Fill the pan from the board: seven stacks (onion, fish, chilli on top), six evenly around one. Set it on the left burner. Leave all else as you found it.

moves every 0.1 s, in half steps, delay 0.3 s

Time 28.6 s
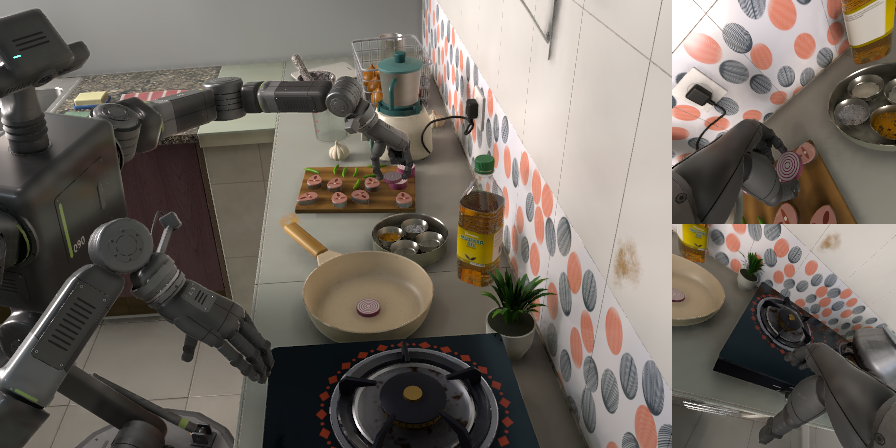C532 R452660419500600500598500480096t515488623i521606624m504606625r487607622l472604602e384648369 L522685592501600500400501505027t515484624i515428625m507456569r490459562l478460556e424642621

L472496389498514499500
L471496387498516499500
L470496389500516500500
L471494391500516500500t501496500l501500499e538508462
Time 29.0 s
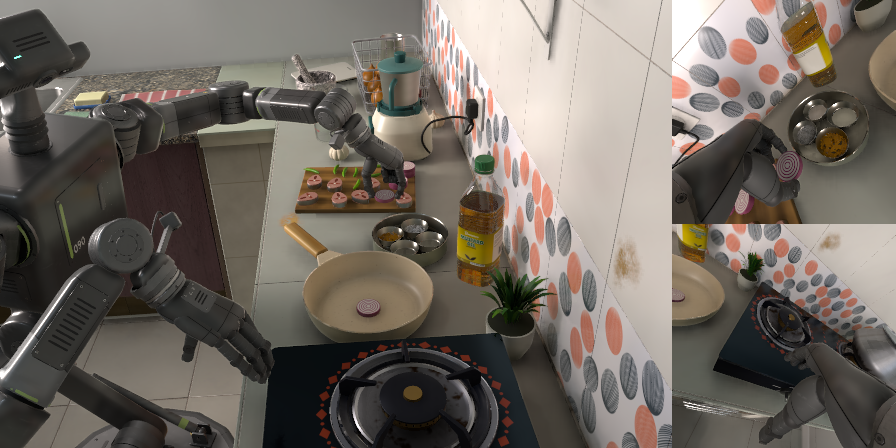C532 R452660419500600500598500480096t515488623i521606624m504606625r487607622l472604602e385648369 L516684566500600500402500518027t515484624i515428625m507456569r490459562l478460556e428644618

L472494389499516502500e542506457
L470494389500516500500e544506451
L470498389500516500500
L470494389498516499500
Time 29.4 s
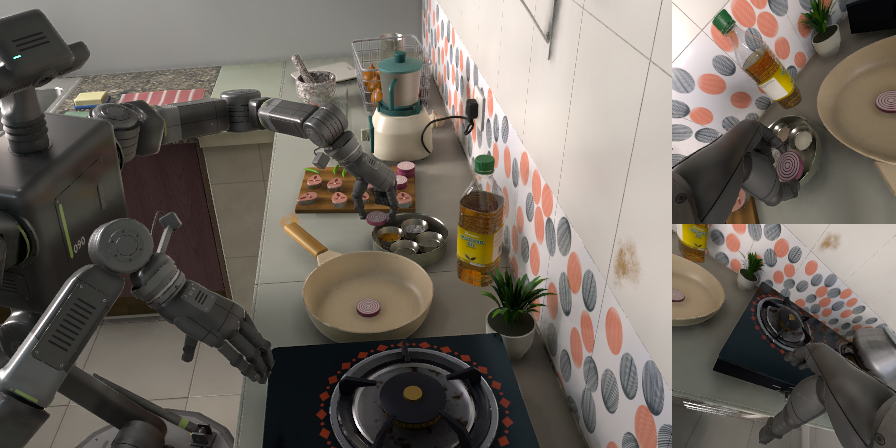C532 R452660419500600500598500480096t515488623i521606624m504606625r487607622l472604602e385648369 L511684546500600500404500527027t515484624i515428625m507456569r490459561l479461556e435647611

L472496389498516499500
L472498389500516500500
L471504391500516500500
L471510391500516500500
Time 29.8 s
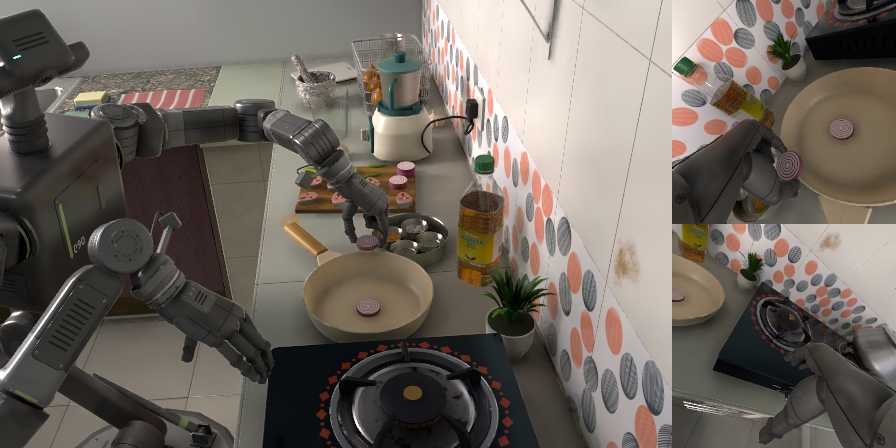C532 R452660419500600500598500480096t515488623i521606624m504606625r487607622l472604602e384648369 L504683520500600500408500540027t515484624i515428625m507456569r490459561l479460556e443649600

L472522394500516500500e530512424
L472534400500514500500e522516427
L477552416498512499500e512526439
L482564439498510499500
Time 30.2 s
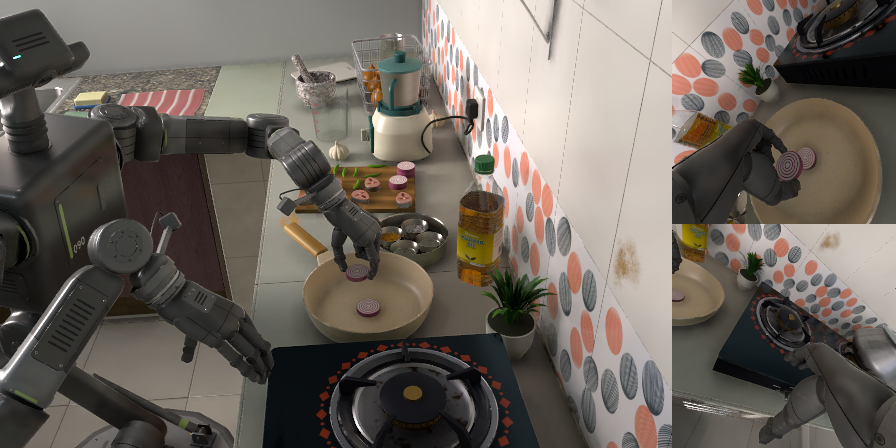C532 R452660419500600500598500480096t515488623i521606624m504606625r487607622l472604602e384648369 L499684500500600500413500549027t515484624i515428625m507456569r490459561l479460556e451652585

L489558469
L495544490
L497522501498502499500
L499506504
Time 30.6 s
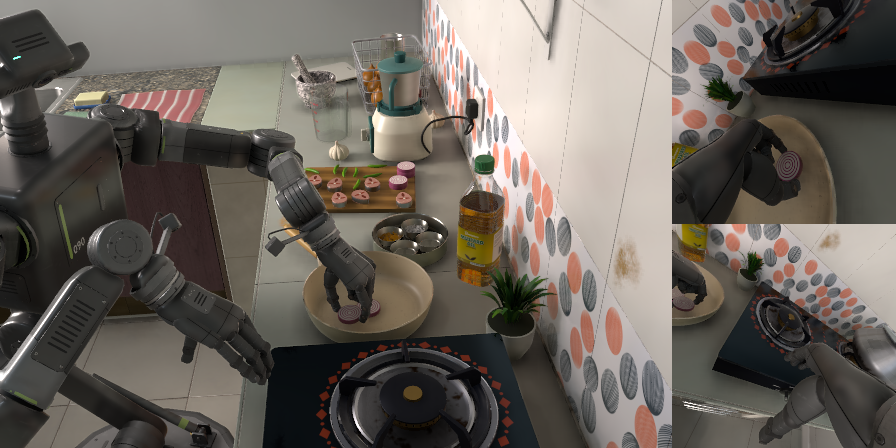C532 R452660419500600500598500480096t515488623i521606624m504606625r487607622l472604602e384648369 L494696481500600500418500557027t515484624i515428625m507456569r490459561l479460556e454656572

hold
hold
hold
hold
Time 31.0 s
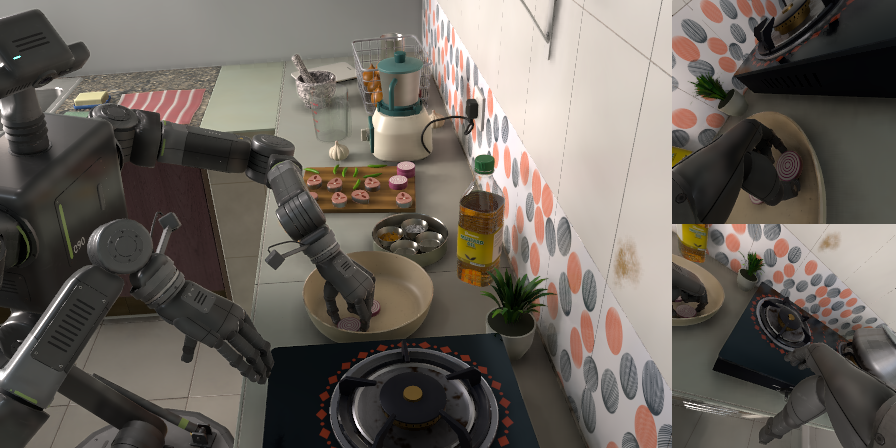C532 R452660419500600500598500480096t515488623i521606624m504606625r487607622l472604602e384648368 L494700480500600499418500558027t515484624i515428625m507456569r490459561l479460556e453660571

L501498504
L500498506
hold
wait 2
L499500502t500498500i500502500
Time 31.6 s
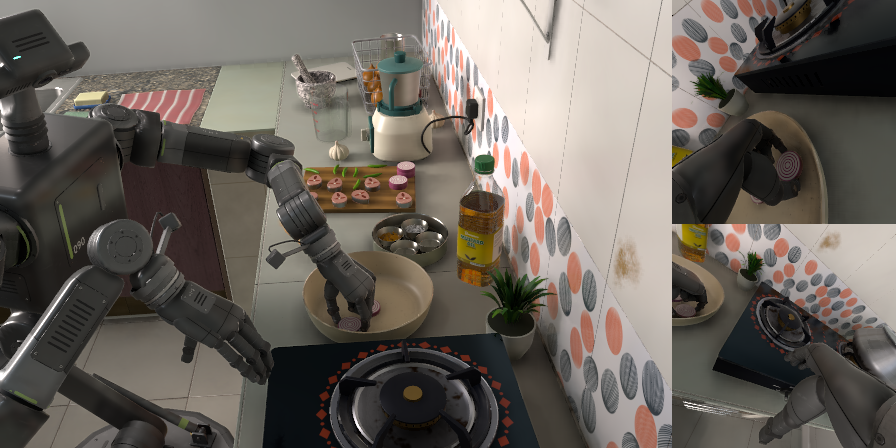C532 R452660419500600500598500480096t515488623i521606624m504606625r487607622l472604602e384648368 L494700481500600499418500558027t515484624i515428625m507456569r490459561l479460556e453660572

L499502502t500499500i500501500
Lt500501500i500499500
Lt500502500i500498500
Lt500503500i500497500
L499496502t500503500i500497500
L499480502503498499500t500507500i500489500m500500502r500500502l500500501
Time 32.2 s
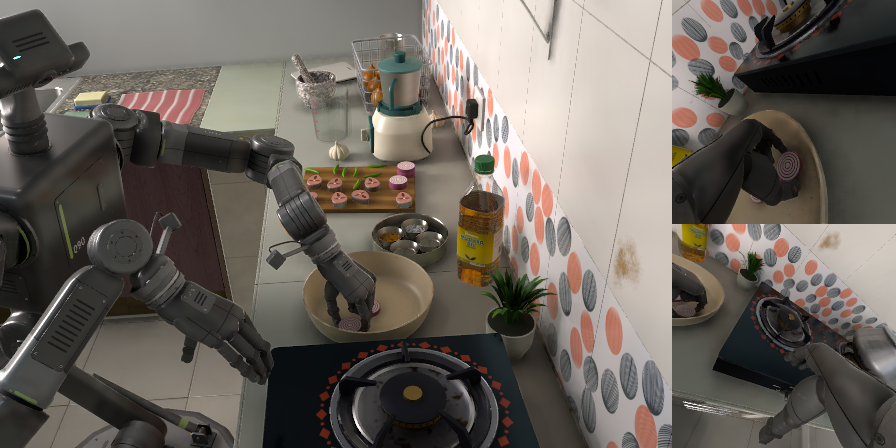C532 R452660419500600500598500480096t515488623i521606624m504606625r487607622l472604602e384648368 L495701481500600499418500558028t515485624i515427626m507456569r490459561l479460556e453660572

L501458509t500504500m500500503r500501503l500500502
L506436532501498498500t500502500i500494500m500500504
L514426559501496498500t500499500i500499500r500500502l500500502
L520438585503492499500i500501500r500500502e492460561
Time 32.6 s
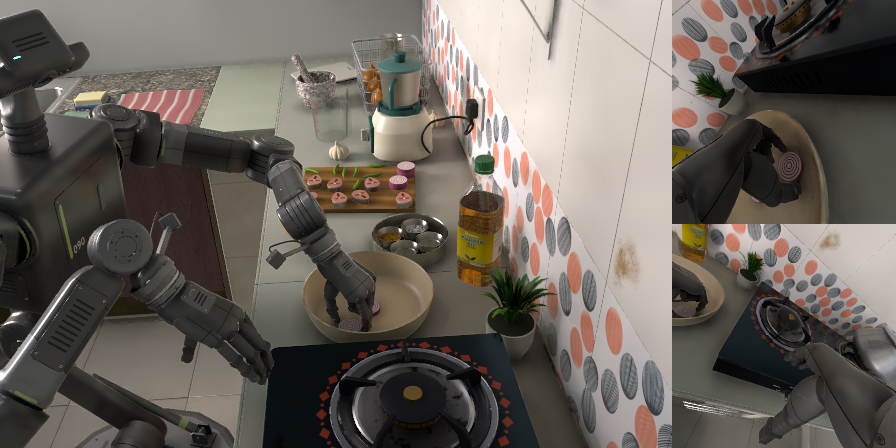C532 R452660419500600500598500480096t515488623i521606624m504606625r487607622l472604602e384648368 L495700481500600500418500557035t515489624i515422626m507456570r490459562l479460556e453659571

L525454601504492499500m500500501l500500502
L528472611505492497500
L529482615503492497500l501500501
L526492612503492499500
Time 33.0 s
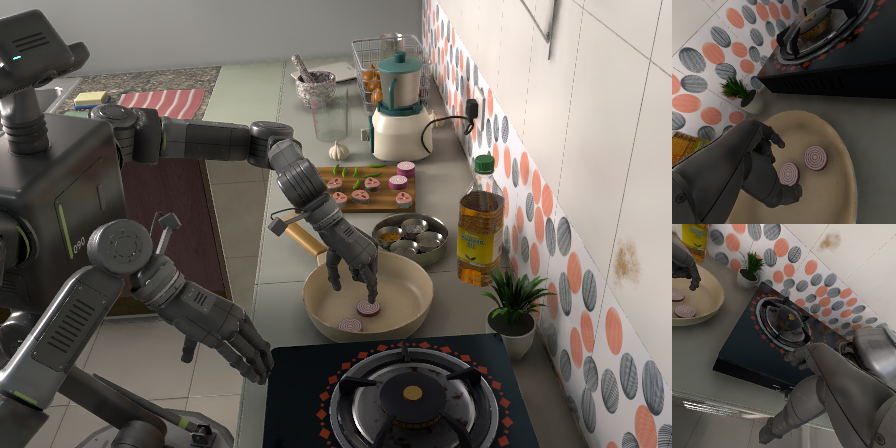C532 R452660419500600500598500480096t515488623i521606624m504606625r487607622l472604602e384648368 L497688489502600501417501555040t515490624i515416626m507456573r490459565l478461558e453653579

L528494613504492499500
L529496615505492497500
L528498613505492497500e459482558
L528500613505492497500e458480556
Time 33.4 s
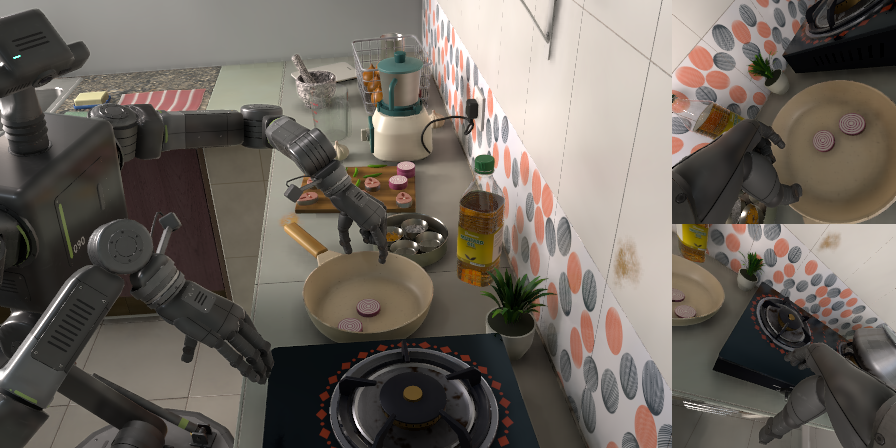C532 R452660419500600500598500480096t515488623i521606624m504606625r487607622l472604602e384648368 L503683515503600504413501550039t515490624i515416626m507456574r490460566l479461560e447649595

L529498613505492497500
L529498615505490497500
L528498613504490499500
L528498611504492499500
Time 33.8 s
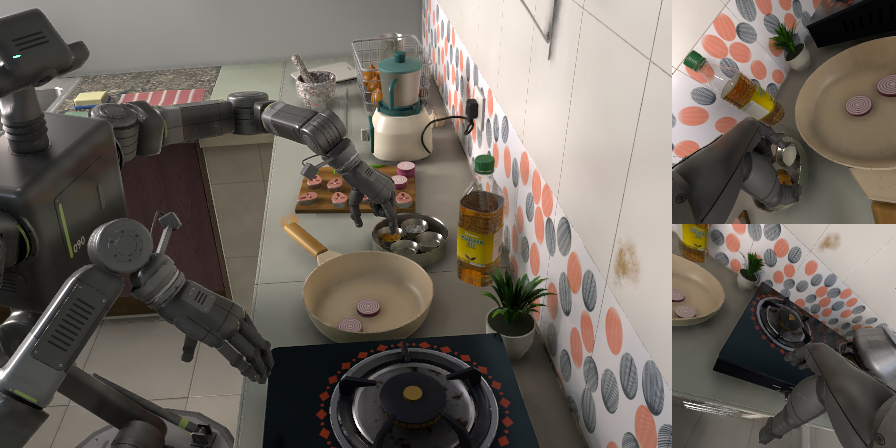C532 R452660419500600500598500480096t515488623i521606624m504606625r487607622l472604602e384647368 L510683538504600507411500545039t515490624i515416626m507456574r490460566l479461560e438646607

L529498613503492497500
L528498613503492497500
L528498613505492497500
L528496611505492497500
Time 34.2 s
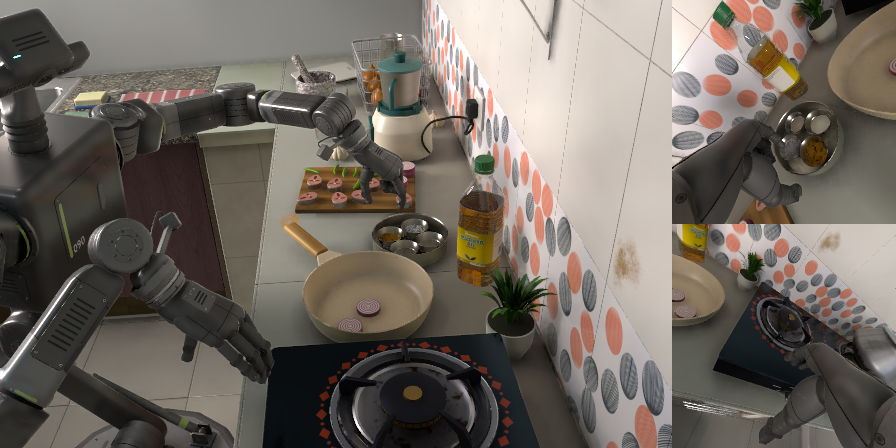C532 R452660419500600500598500480096t515488623i521606624m504606625r487607622l472604602e384648369 L516683562504599511408500539039t515490624i515416626m507456574r490460566l479461560e431644615

L528498613505492497500e490488509
L528500613505492497500
L528498613505490497500
L527504608505490497500
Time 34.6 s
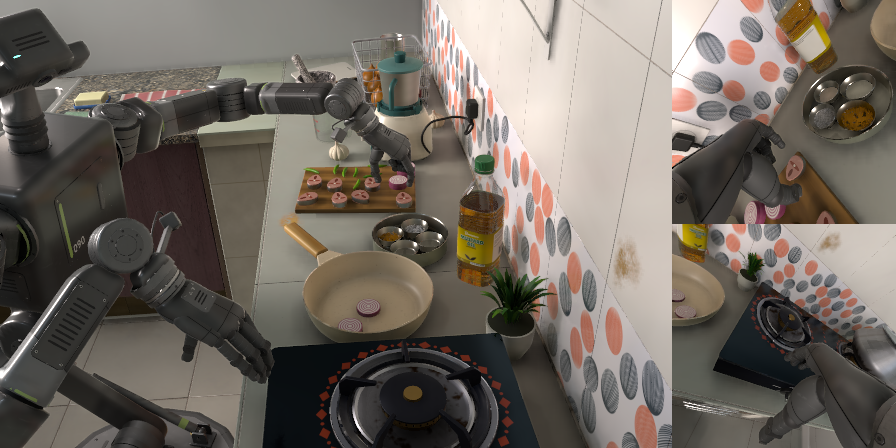C532 R452660419500600500598500480096t515488623i521606624m504606625r487607622l472604602e384648369 L522683585505599514406500533039t515490624i515416626m507456574r490460566l479461560e426642619

L528508606505492497500
L522516585504494499500
L515520562504494499500
L507512530
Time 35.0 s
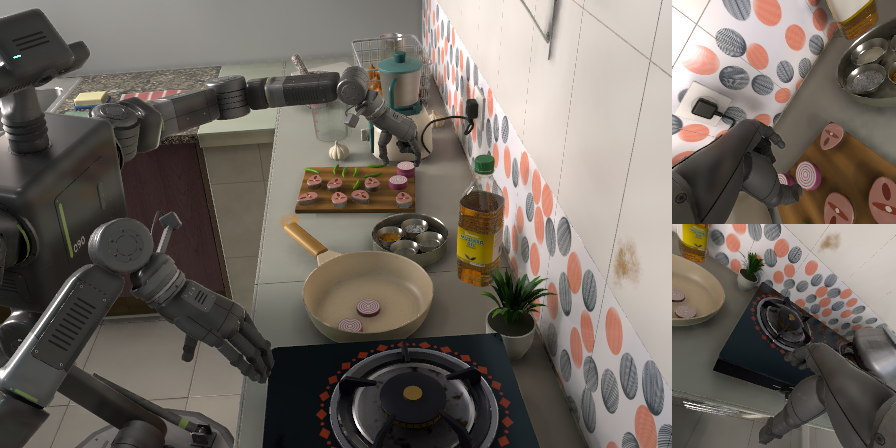C532 R452660419500600500598500480096t515488623i521606624m504606625r487607622l472604602e384648369 L529684609505598517404500527039t515490624i515416626m507456574r490460566l479461560e427641619

L499502508
hold
hold
hold
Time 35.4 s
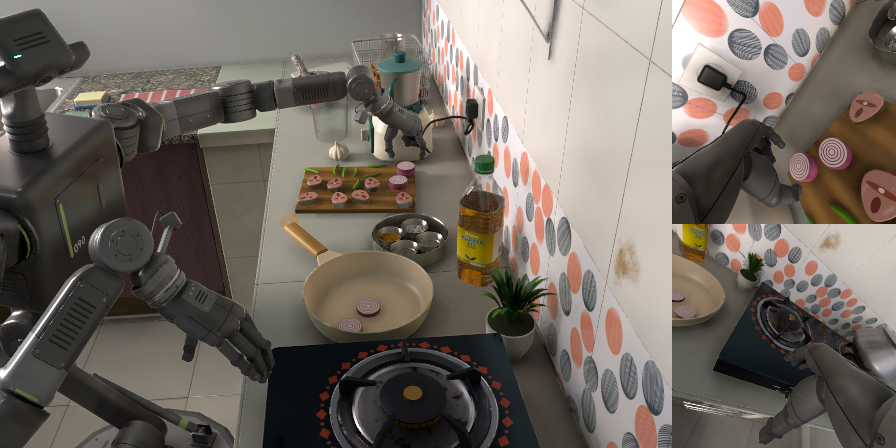C532 R452660419500600500598500480096t515488623i521606624m504606625r487607622l472604602e384648369 L533688623504598519403500524039t515490624i515416626m507456574r490460566l479461560e430643616

hold
hold
L497496495
hold
hold
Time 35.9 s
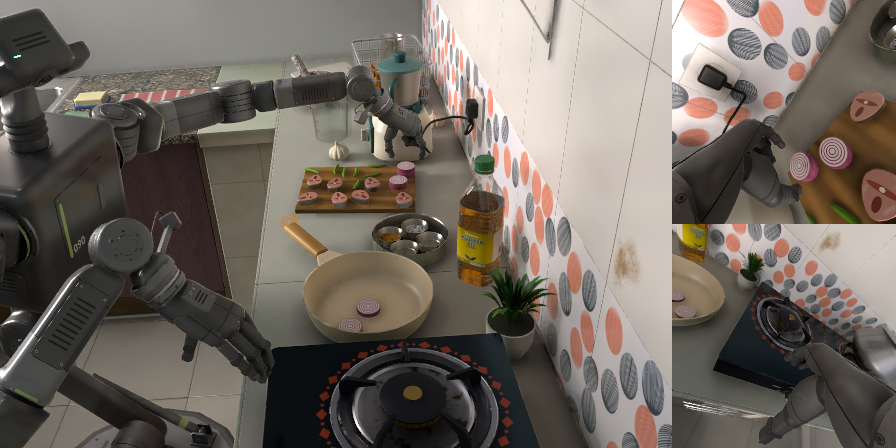C532 R452660419500600500598500480096t515488623i521606624m504606625r487607622l472604602e384648369 L532688623505598520403500524039t515490624i515416626m507456574r490460566l479461560e430643616

hold
L498520499t500496500i500504500
L496542499
L497538497t500496500i500504500
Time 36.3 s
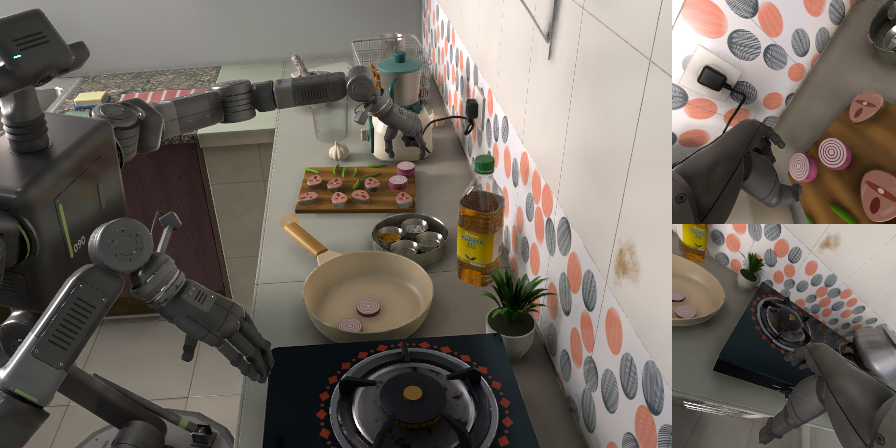C532 R452660419500600500598500480096t515488623i521606624m504606625r487607622l472604602e384648369 L532688623505598520403500524039t515490624i515416626m507456574r490460566l479461560e430643616

L498516499t500496500i500505500
L498502499i500505500
Lt500496500i500506500
Lt500496500i500506500
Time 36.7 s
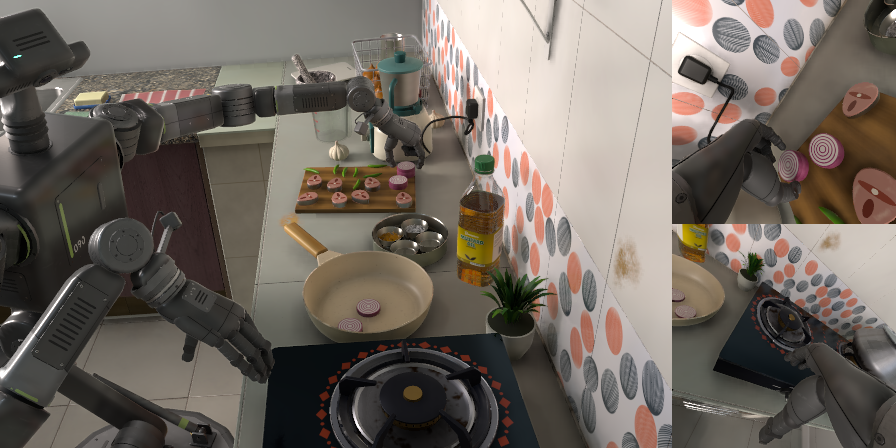C532 R452660419500600500598500480096t515488623i521606624m504606625r487607622l472604602e384648369 L532694622505598520403500524033t515486624i515421626m507456574r490460566l479461560e430645616

L498496499t500499500i500503500
L498488499t500497499i500503499m500500498r500500498l500500498
L498478499t500494499i500505499m500500497r500500497
L498460499m500500497l500500497
L498450499m500500497r500500498
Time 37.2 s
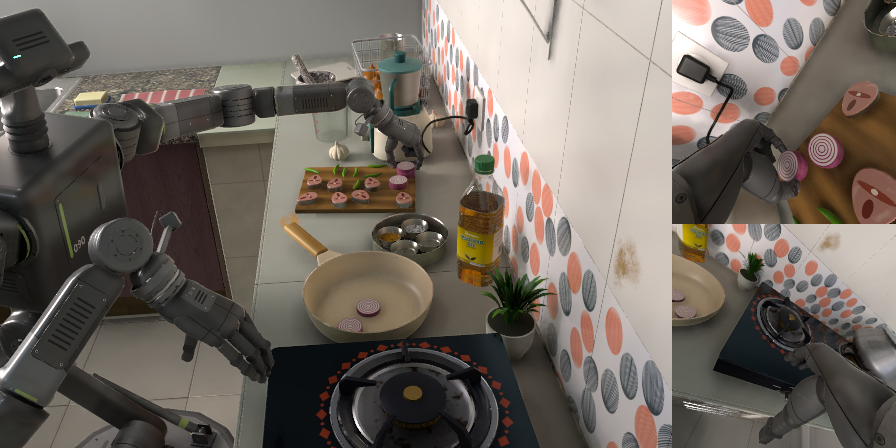C532 R452660419500600500598500480096t515488623i521606624m504606625r487607622l472604602e384648369 L532695623505598520403500524028t515484625i515426626m507456574r490460566l479461560e429645616

L498464499
L499482497
hold
hold
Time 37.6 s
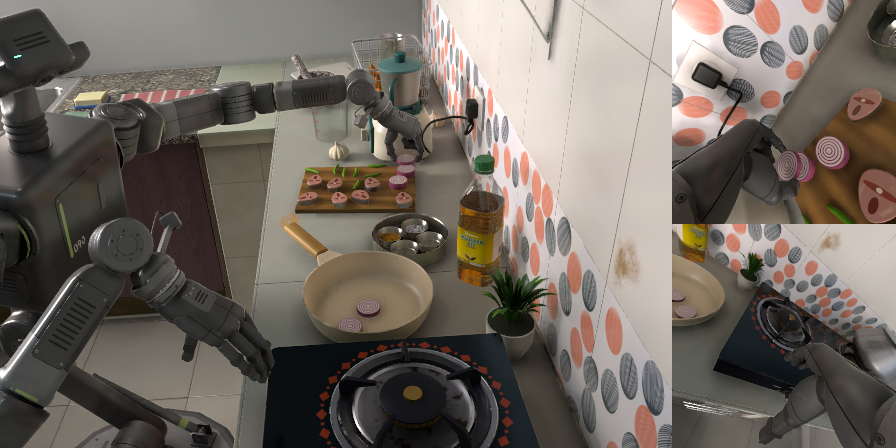C532 R452660419500600500598500480096t515488623i521606624m504606625r487607622l472604602e384648369 L532690623505598520403500524027t515483624i515426625m507456571r490460563l479461557e430643616

L492492466501494498500e490492509
L487488432501490498500e487490513
L483486406500488500500
L481488392500488500500
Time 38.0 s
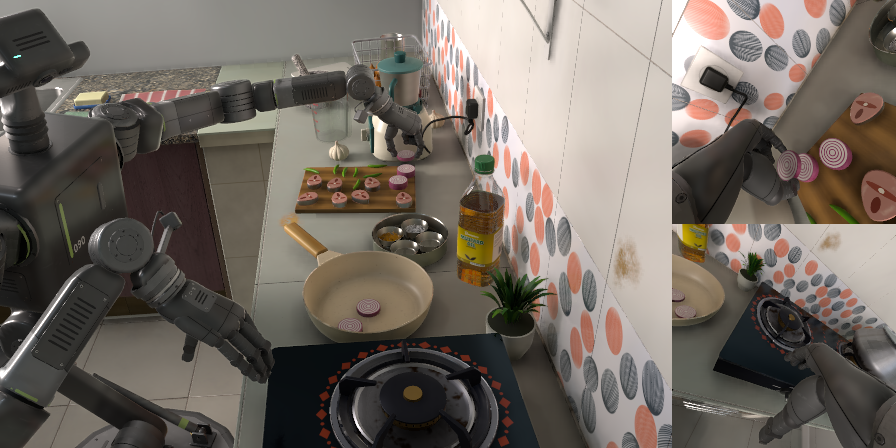C532 R452660419500600500598500480096t515488623i521606624m504606625r487607622l472604602e384648369 L532687623505598520403500524026t515483624i515426625m507456569r490460562l479461556e430643616

L482490384500488500500
L481492386500486500500
L482492384499486502500
L481494386499488502500
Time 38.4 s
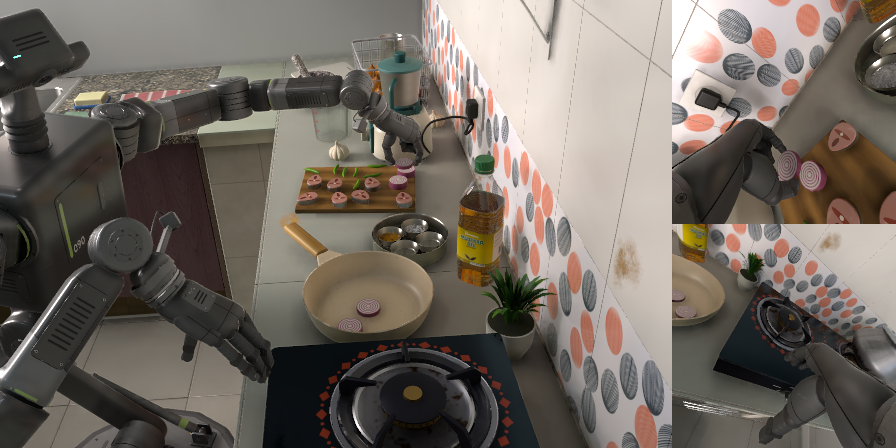C532 R452660419500600500598500480096t515488623i521606624m504606625r487607622l472604602e384648369 L530685608504598520401501517026t515482624i515426625m507456569r490460562l479461556e428641618

L483496389500488500500e537504466
L481496386500488500500
L481494386500488500500
L481496386500488500500
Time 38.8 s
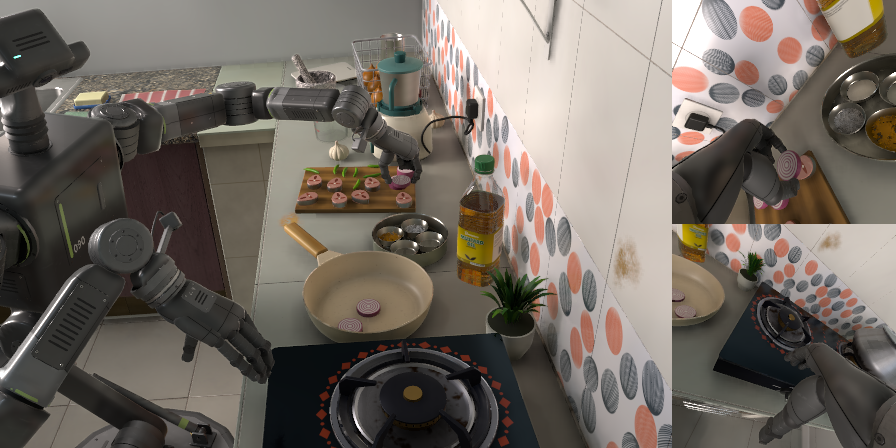C532 R452660419500600500598500480096t515488623i521606624m504606625r487607622l472604602e384648369 L526684582502598521400500507026t515482624i515426625m507456569r490460562l479461556e433643613

L481496386500488500500
L483496389500490500500e547506429
L483494389499490502500e546502425
L481494386499488502500e545502416
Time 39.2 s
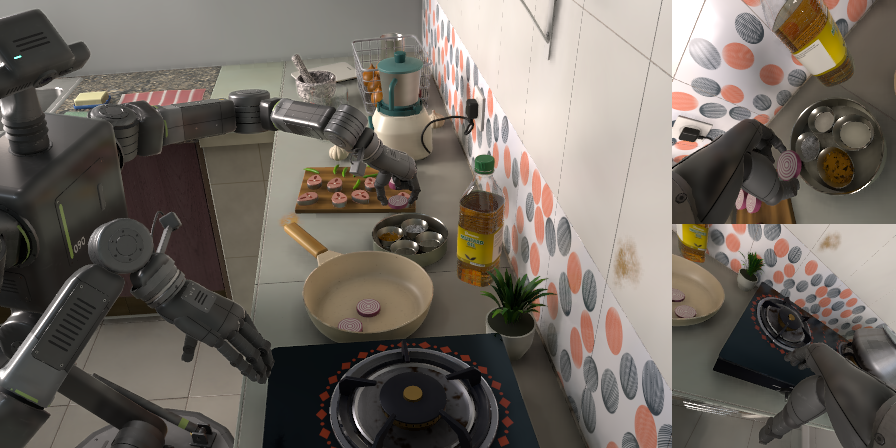C532 R452660419500600500598500480096t515488623i521606624m504606625r487607622l472604602e385648369 L522684558500598521400501498026t515482624i515426625m507456569r490460562l479461556e442645603

L481498386500488500500e541506408
L481496386501488498500e536504405
L481498388500488500500e531502401
L483498389500488500500e524500396
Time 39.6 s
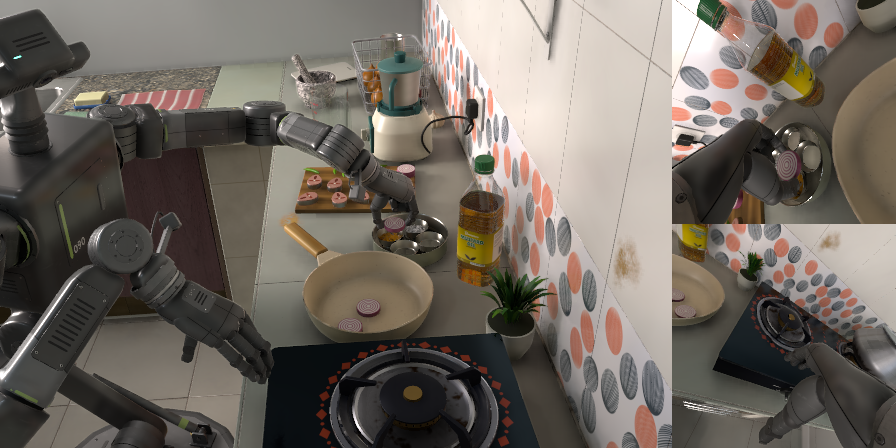C532 R452660419500600500598500480096t515488623i521606624m504606625r487607622l472604602e385648368 L519683538498598521400500491026t515482624i515426625m507456569r490460562l479461556e451646588

L482502391500490500500e517500394
L481510392500490500500e509502391
L481522392500488500500e501506389
L484534398498488499500e495508391
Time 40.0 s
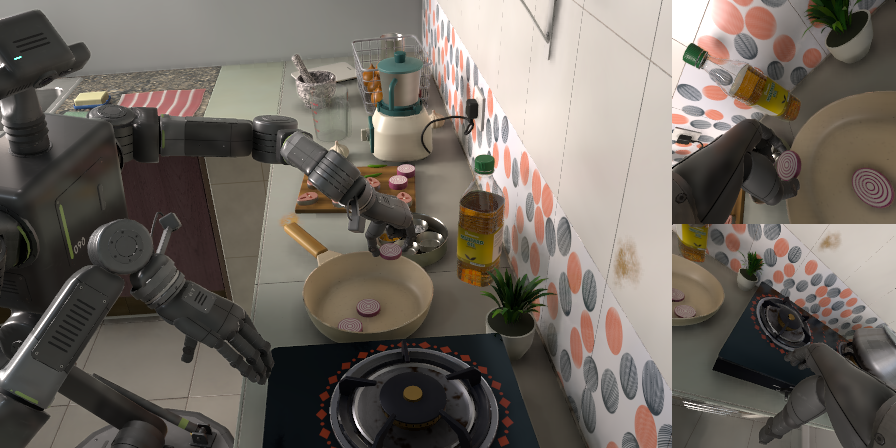C532 R452660419500600500598500480096t515488623i521606624m504606625r487607622l472604602e385648368 L516683514496598520402500482026t515482624i515426625m507456569r490460562l479461556e458647567

L486554415498490499500
L489566437498492499500
L493558470501496498500
L497540491
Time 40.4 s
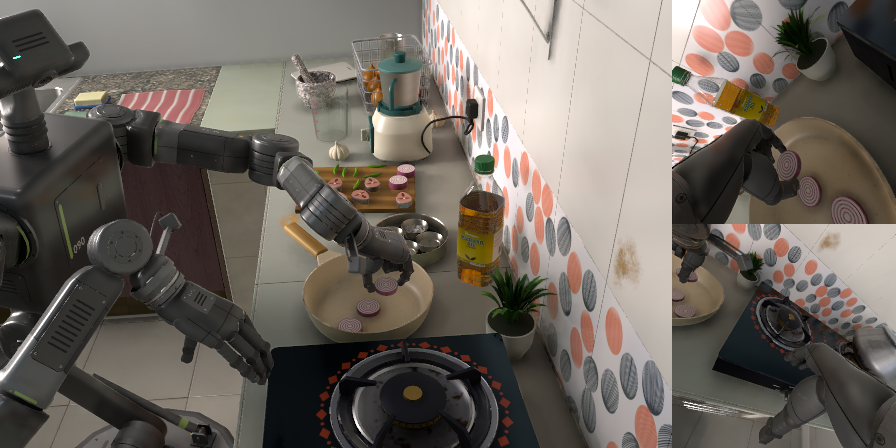C532 R452660419500600500598500480096t515488623i521606624m504606625r487607622l472604602e384648368 L512688488494598520404500473026t515482624i515426625m507456569r490460562l479461556e459648545

L499520502
hold
hold
hold
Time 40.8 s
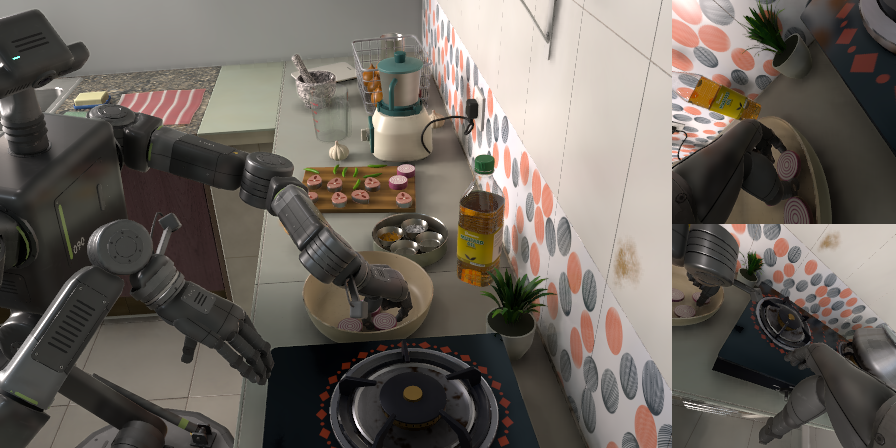C532 R452660419500600500598500480096t515488623i521606624m504606625r487607622l472604602e385648369 L510699480494598520405500469026t515482624i515426625m507456569r490460562l479461556e456653535

Lt499496500r500499499
hold
L499498504
L498498506
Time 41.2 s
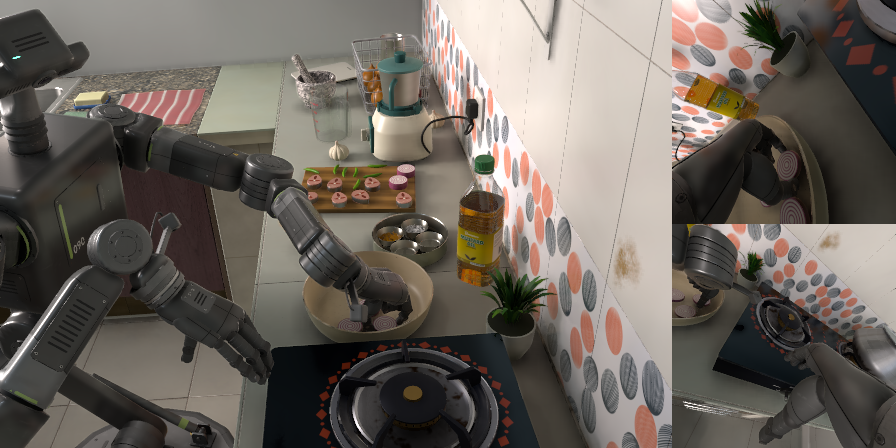C532 R452660419500600500598500480096t515488623i521606624m504606625r487607622l472604602e385648369 L510700480494598520405501470026t515482624i515426625m507456569r490460562l479461556e455653535

hold
hold
hold
L499500502t500498500i500502500
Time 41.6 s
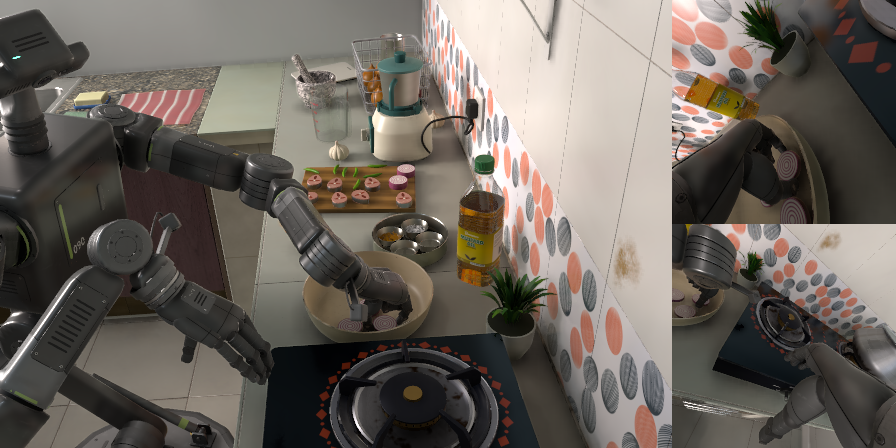C532 R452660419500600500598500480096t515488623i521606624m504606625r487607622l472604602e385648369 L511701480494598520405501470026t514482624i515426625m507456569r490459562l479461556e455653535

Lt500500499i500501500
Lt500501500i500499500
L497498501t500502500i500498500
Lt500502500i500497500
L497494501t500503500i500497500
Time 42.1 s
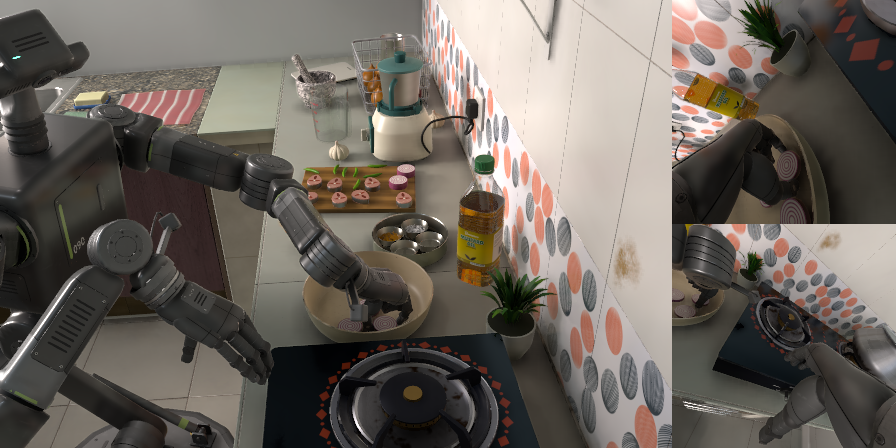C532 R452660419500600500598500480096t515488623i521606624m504606625r487607622l472604602e385648369 L511701480494598520405500470027t514483624i515426626m507456569r490459562l479461556e455654535

L499480504t500507500i500492500m500500502r500500502l500500501
L499460508t501505500m500500503l500500502
L502440532500502500500m500500504r500500502
L506430559499506502500r500500502l500500502
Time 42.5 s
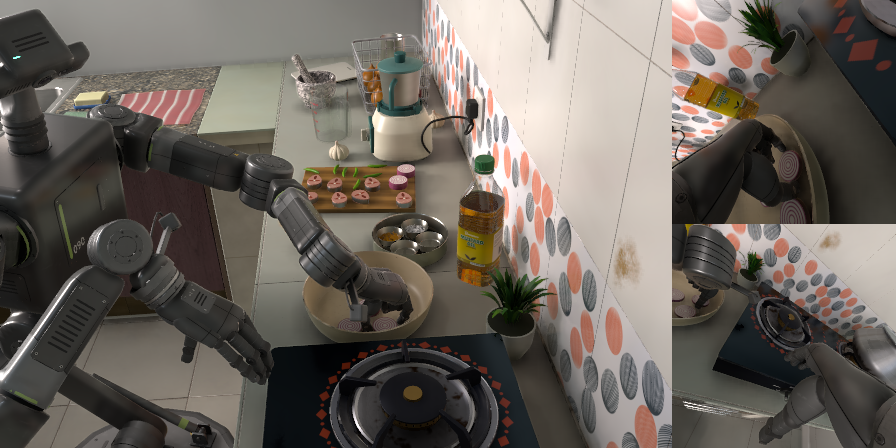C532 R452660419500600500598500480096t515488623i521606624m504606625r487607622l472604602e385648369 L510700480494598520405500470032t514486624i515422626m507456569r490459562l479461556e455654535

L511436588500508500500e517474588
L510456602500510500500l501500501e510482602
L511474611500510500500r500501501e502492608
L511484613499510502500e492498607
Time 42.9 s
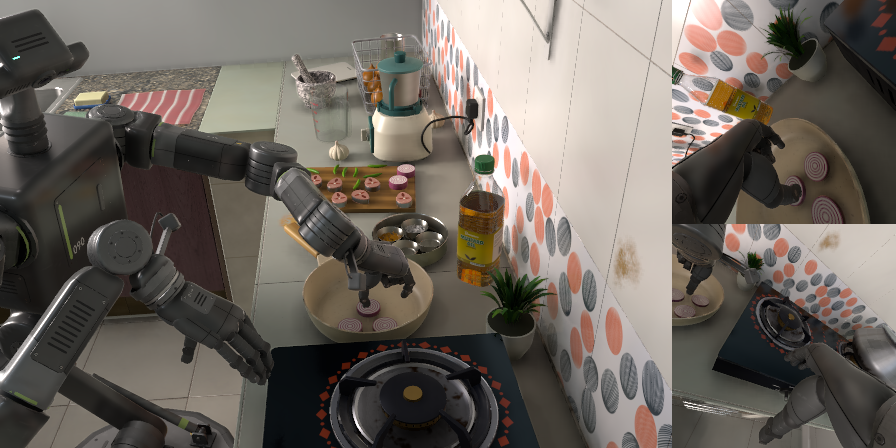C532 R452660418500600500598500480096t515488623i521606624m504606625r487607622l472604602e385648369 L511690486494598520404500471039t514490624i515416626m507456573r490459564l478461558e458650542

L512492614499510502500e483500606
L512496614500512500500e476498602
L512500616500512500500
L511500613500510500500
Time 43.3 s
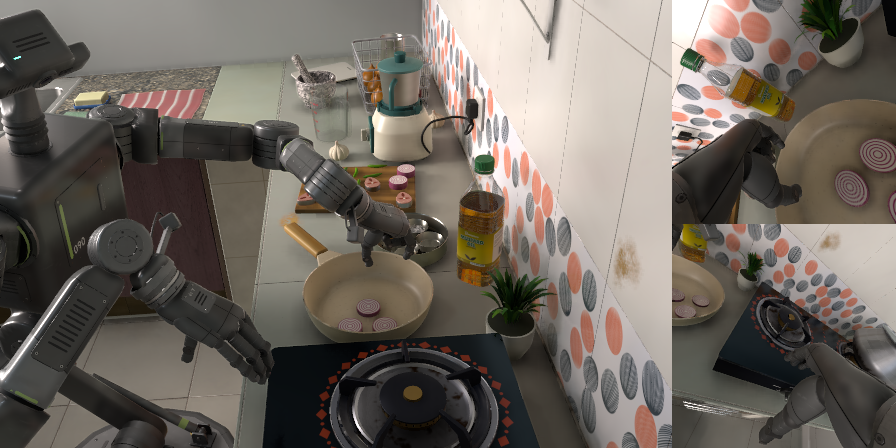C532 R452660419500600500598500480096t515488623i521606624m504606625r487607622l472604602e385648369 L514684511496598520402500479039t515490624i515416626m507456574r490460566l479461559e458647564

L512502616500510500500
L512500614500510500500
L511500613500510500500e454488580
L512500614500510500500e452484575
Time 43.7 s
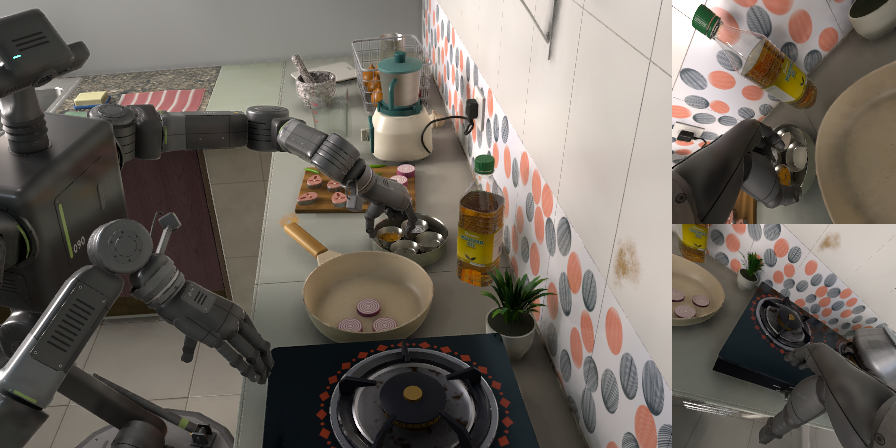C532 R452660419500600500598500480096t515488623i521606624m504606625r487607622l472604602e384647368 L517684534498598520401500487039t515490624i515416626m507456574r490460566l479461559e452647585

L512500614500510500500
L511500611500510500500
L511502613500510500500
L512502614500512500500
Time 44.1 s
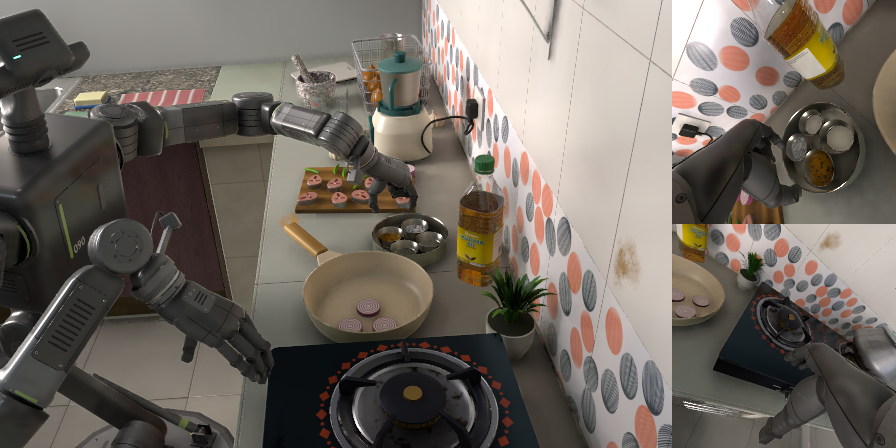C532 R452660419500600500598500480096t515488623i521606624m504606625r487607622l472604602e384648368 L520684558499598521400500495039t515490624i515416626m507456574r490460566l479461559e443645602

L512502614500512500500
L512502616500510500500
L511508611501510498500
L509514606501510498500
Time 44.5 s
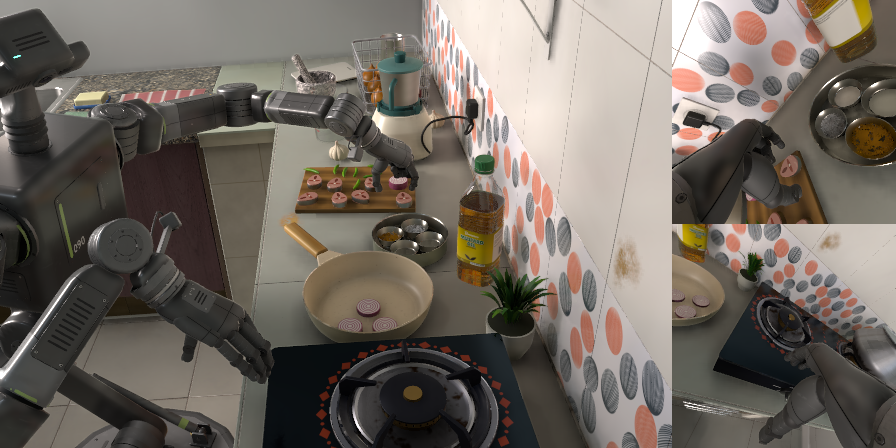C532 R452660419500600500598500480096t515488623i521606624m504606625r487607622l472604602e384648368 L522685578500598521400500502039t515490624i515416626m507456574r490460566l479461559e433644613

L506524584500508500500e480494515
L504528556500506500500
L502518524
L500506506501502498500
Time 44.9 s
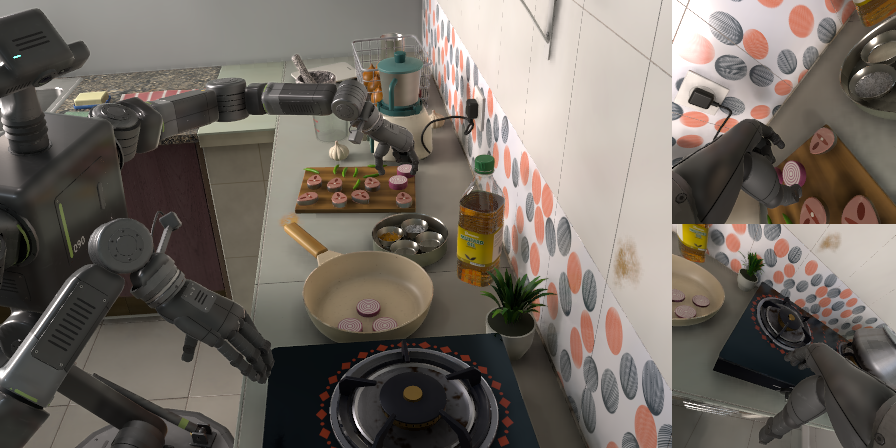C532 R452660419500600500598500480096t515488623i521606624m504606625r487607622l472604602e384648369 L525687601502598521400500509039t515490624i515416626m507456574r490460566l479461559e426642619

hold
hold
hold
hold
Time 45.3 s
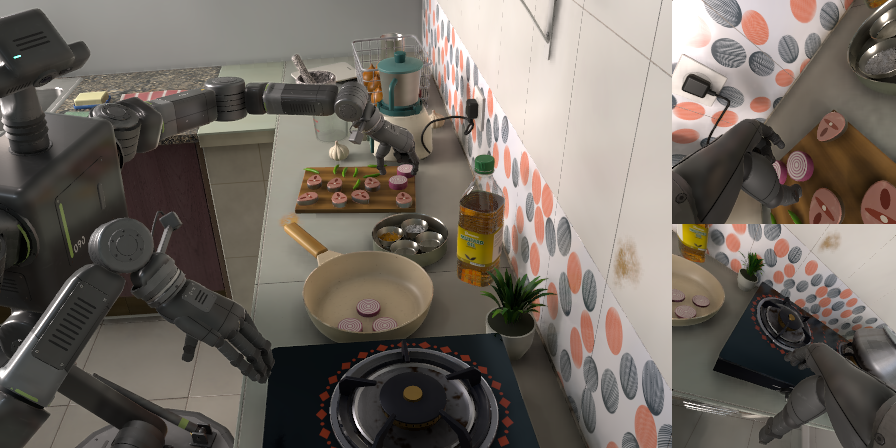C532 R452660419500600500598500480096t515488623i521606624m504606625r487607622l472604602e384648369 L526692609503598520401500513039t515490624i515416626m507456574r490460566l479461559e425642620

L497496497
hold
L497496497
hold
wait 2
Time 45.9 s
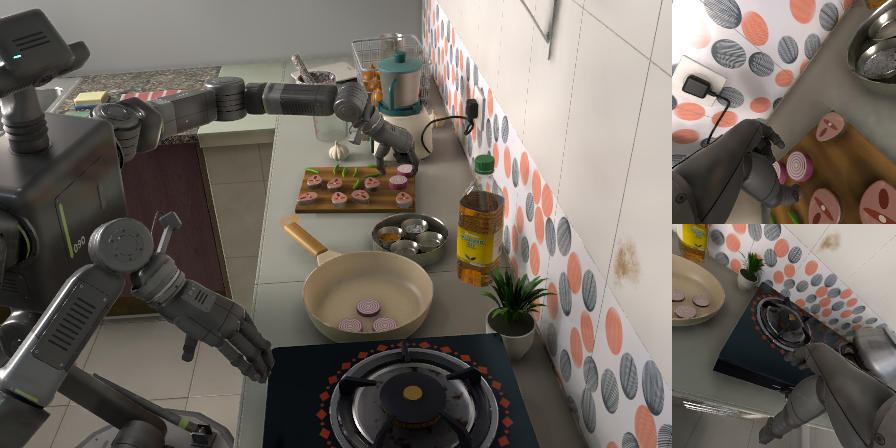C532 R452660419500600500598500480096t515488623i521606624m504606625r487607622l472604602e384648369 L526692609503598521401500513039t515490624i515416626m507456574r490460566l479461559e425642620

L498514499t500495500i500504500
L499528497
L499528497i500504500
L499514497t500496500i500505500
L498504499i500505500
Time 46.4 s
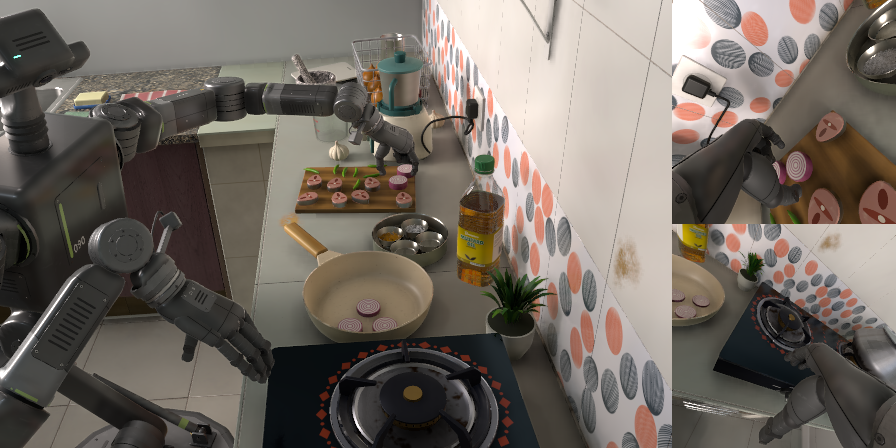C532 R452660419500600500598500480096t515488623i521606624m504606625r487607622l472604602e384648369 L526692609503598521401500513039t515490624i515416626m507456574r490460566l479461559e425643620

Lt500496500i500506500
Lt500496500i500506500
L498494499t501498500i501503499
L498488499t501497500i501504499m500500498r500500498l500500498
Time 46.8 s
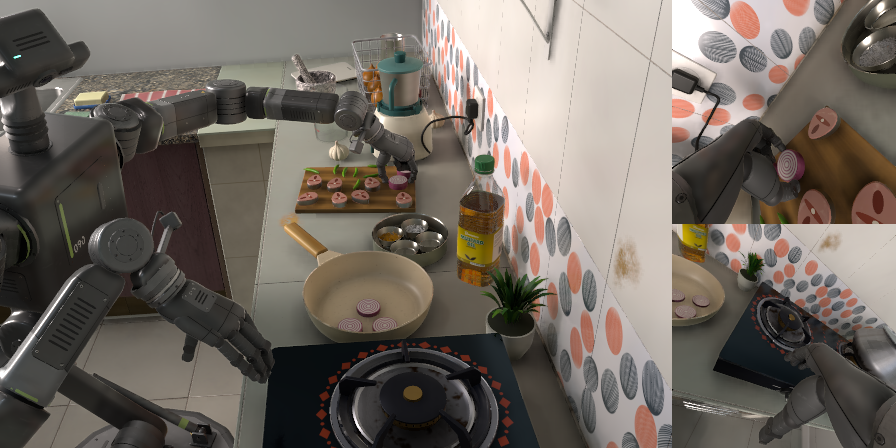C532 R452660419500600500598500480096t515488623i521606624m504606625r487607622l472604602e384648369 L526697609503598521401500513030t514485624i515422626m507456574r490460566l479461559e425644620

L498478499t501495499i501505499m500500497r500500497
L498462499l500500498
L496452499m500500498r500499498l500500498
L496462499
